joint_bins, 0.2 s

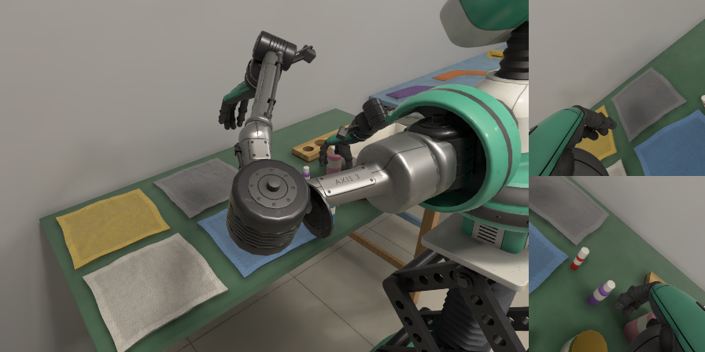R joints 54 27 -68 120 21 -98 73, 429 -4 118, 0 0 -100, 100 0 0, 84, tips 15 -3 124, 24 96 125, 7 96 125, -10 40 66, -21 39 60. L joints 84 84 -55 129 78 -83 44, 427 289 331, 0 0 -100, -100 0 0, 96, tips 15 12 123, 21 -106 124, 4 -106 125, -13 -107 122, -28 -104 102. Torso joints 284. Base. Camera -214 737 694, 68 -51 -53, -62 -79 -4

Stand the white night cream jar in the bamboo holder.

124 129 125 126 123 133 130 200 128 129 128 128 127 128 128 128 128 128 128 128 128 128 128 128 128 128 128 128 128 128 255 128 128 128 128 128 128 128 128 128 128 128 128 128 128 128 128 128 128 128
